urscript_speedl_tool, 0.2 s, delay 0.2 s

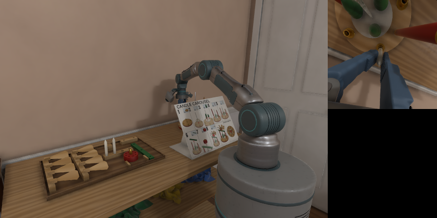R 131 390 1409, 1 100 -1, -68 0 -73, 12. Base. Camera 507, 0 25 97, 100 0 0

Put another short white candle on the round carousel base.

speedl(in_tool([0.003, -0.001, 0.033, 0.00, 0.00, 0.00]), a=5)
rq_move(254)
set_base([0.000, 0.000, 0.00])
